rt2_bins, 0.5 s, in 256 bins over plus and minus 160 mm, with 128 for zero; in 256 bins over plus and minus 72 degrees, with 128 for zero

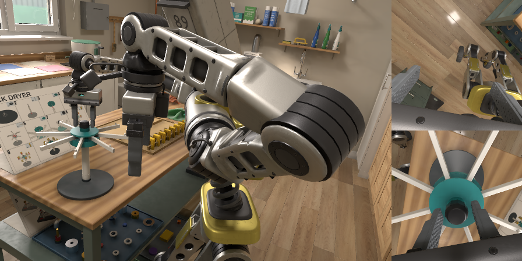R 448 -174 249, 0 0 -100, 100 4 0, 45. L 199 276 387, 0 0 -100, 0 -100 0, 110. Base. Camera 141 748 631, -8 -93 -37, -99 4 11

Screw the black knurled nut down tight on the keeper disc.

0 128 128 128 128 128 231 151 128 128 128 128 128 128 0 128 128 128
